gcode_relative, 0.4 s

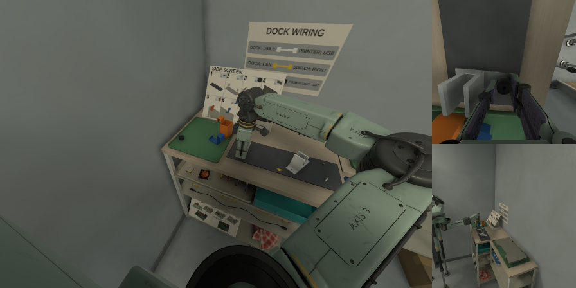R 695 106 886, 0 0 -100, -100 -8 0, 25. Base. Head 23 42. Camera 233 33 1345, 68 29 -68, 39 -92 0

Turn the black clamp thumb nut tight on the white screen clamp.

G91 G1 X0.4 Y0.0 Z0.3 A0.0 B-0.1 C40.7 S40.1
